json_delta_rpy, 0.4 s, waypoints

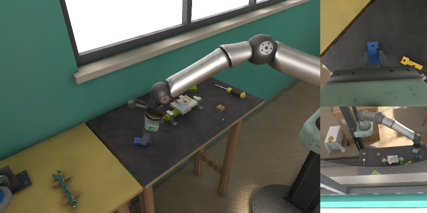R 620 -491 890, 27 -21 -94, -62 -78 0, 31. Camera 975 65 1513, -51 -64 -58, -77 64 -3

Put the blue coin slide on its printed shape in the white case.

{"arm": {"position": {"x": -79.0, "y": -2.6, "z": 67.3}, "rotation": {"roll": 0.0, "pitch": 0.4, "yaw": -19.5}, "grip": 0.19}}
